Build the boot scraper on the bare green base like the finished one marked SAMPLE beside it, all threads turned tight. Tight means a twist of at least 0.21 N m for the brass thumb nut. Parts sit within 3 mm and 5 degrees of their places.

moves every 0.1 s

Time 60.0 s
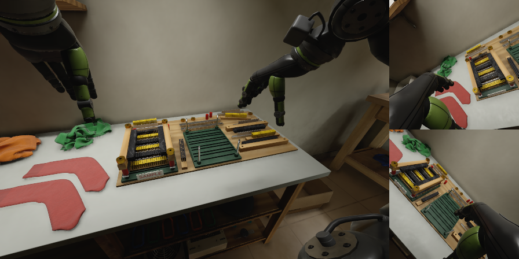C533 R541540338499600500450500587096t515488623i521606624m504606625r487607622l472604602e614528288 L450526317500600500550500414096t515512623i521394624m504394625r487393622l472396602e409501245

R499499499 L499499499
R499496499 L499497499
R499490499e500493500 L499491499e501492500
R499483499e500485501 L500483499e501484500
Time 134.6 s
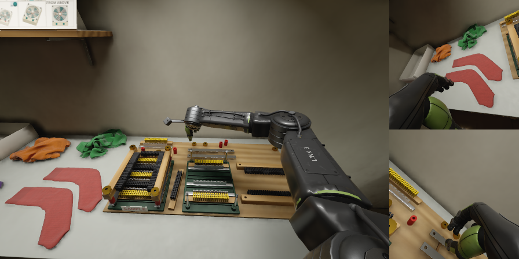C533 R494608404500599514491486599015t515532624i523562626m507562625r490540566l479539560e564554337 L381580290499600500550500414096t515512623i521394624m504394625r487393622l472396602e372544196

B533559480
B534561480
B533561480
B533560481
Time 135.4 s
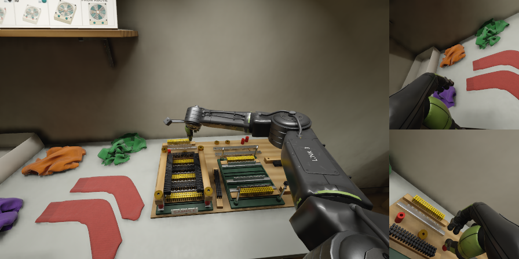C533 R495608404501599514491486599015t515532624i523562626m507562625r490540566l479539560e563554336 L381580290500600500550500414096t515512623i521394624m504394625r487393622l472396602e370544196

B524544485
B522540488
B518534490
B515528491
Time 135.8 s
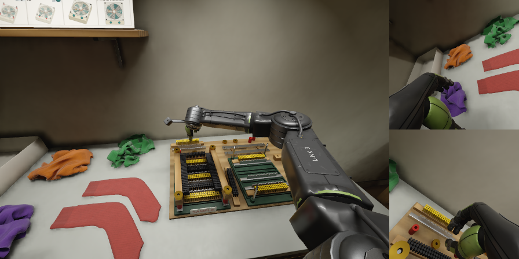C533 R495608404501599514491486599015t515532624i523562626m507562625r490540566l479539560e566554337 L382580290500600500550500414096t515512623i521394624m504394625r487393622l472396602e374544196

B511521493
B508514495
B504507497
hold
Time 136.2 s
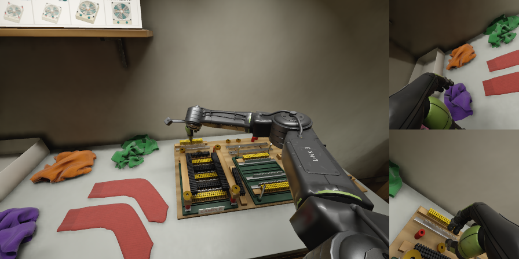C533 R495608404501599514491486599015t515532624i523562626m507562625r490540566l479539560e567554337 L382581290500600500550500414096t515512623i521394624m504394625r487393622l472396602e374544196

hold
hold
hold
hold
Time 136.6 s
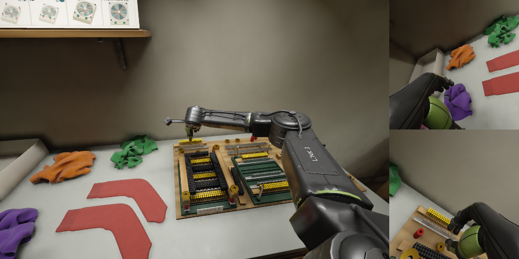C533 R494608404500599514491486599015t515532624i523562626m507562625r490540566l479539560e565554337 L381580290499600500550500414096t515512623i521394624m504394625r487393622l472396602e373544196

hold
R500499499
hold
hold
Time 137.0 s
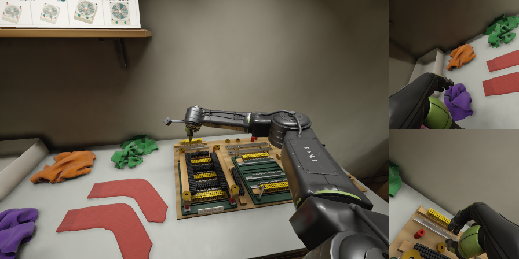C533 R495608404501599514491486599015t515532624i523562626m507562625r490540566l479539560e565554337 L381580290500600500550500414096t515512623i521394624m504394625r487393622l472396602e373544196

R501501501
R503512509500499500500
R504525519501498501500
R506535527501497501500
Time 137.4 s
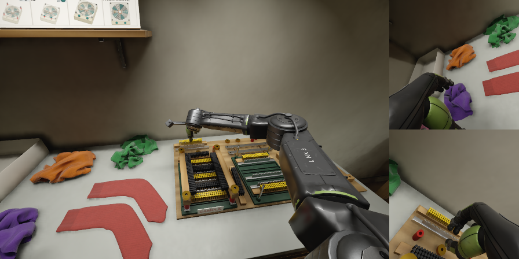C533 R495614409500599514490486598015t515532624i523562626m507562625r490540566l479539560e563557338 L381580290499600500550500414096t515512623i521394624m504394625r487393622l472396602e373544196

R507539530501496501500
R506535526501497501500
R505528520501498501500
R503515511
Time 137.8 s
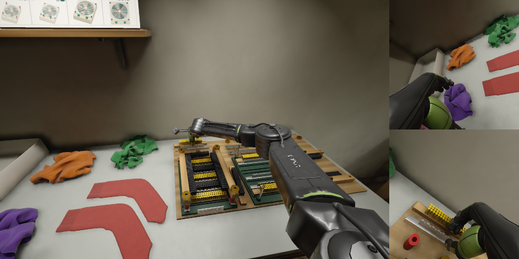C533 R497628419499599515486485598015t515532624i523562626m507562625r490540566l479539560e557565338 L381580290499600500550500414096t515512623i521394624m504394625r487393622l472396602e373544195

R501503503501499501500
hold
hold
R501499499
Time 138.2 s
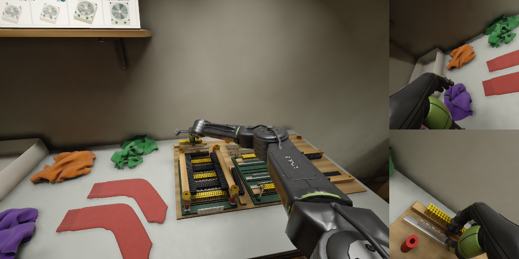C533 R498630421497599516485484598015t515532624i523562626m507562625r490540566l479539560e557566338 L381580290499600500550500414096t515512623i521394624m504394625r487393622l472396602e373544195

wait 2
R502499499
Re498498501
R501499499
hold
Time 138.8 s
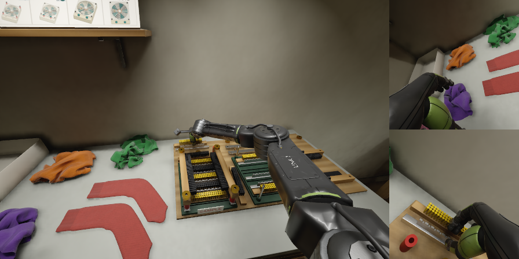C533 R498630421497599516485484598015t515532624i523562626m507562625r490540566l479539560e557565338 L381580290500600500550500414096t515512623i521394624m504394625r487393622l472396602e373544195

hold
R498504500501500500500
R497509501
R498511500501501501500
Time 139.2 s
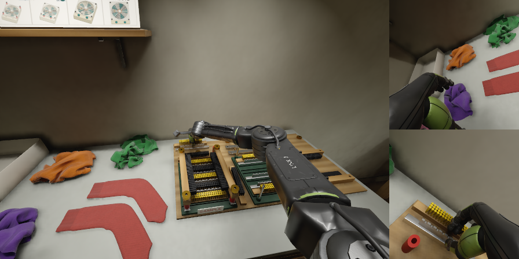C533 R497632422498599516485484597015t515532624i523562626m507562625r490540566l479539560e555567338 L381580290499600500550500414096t515512623i521394624m504394625r487393622l472396602e373544195

R500510499
R501506499
hold
hold
